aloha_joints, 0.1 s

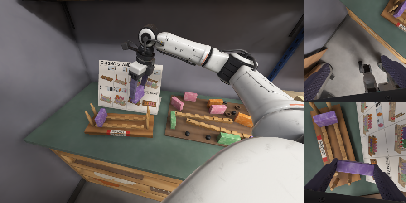R joints 88 50 -74 89 -95 89 12, 565 -269 204, 24 12 -96, 45 -89 0, 83. L joints 144 27 -127 72 -44 99 -146, 480 215 404, 0 0 -100, 0 -100 0, 128. Torso joints 384. Base. Head -36 40. Camera 139 -50 533, 62 -45 -64, -59 -81 0
[2.509, 0.467, -2.209, 1.262, -0.777, 1.732, -2.555, 1.00, 1.535, 0.873, -1.284, 1.558, -1.654, 1.561, 0.205, 0.65, 0.384, 0.000, 0.000, 0.000, -0.627, 0.697]

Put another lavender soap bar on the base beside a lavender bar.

[2.509, 0.468, -2.209, 1.264, -0.776, 1.730, -2.554, 1.00, 1.549, 0.745, -1.309, 1.471, -1.639, 1.534, 0.111, 0.57, 0.385, 0.000, 0.000, 0.000, -0.626, 0.697]
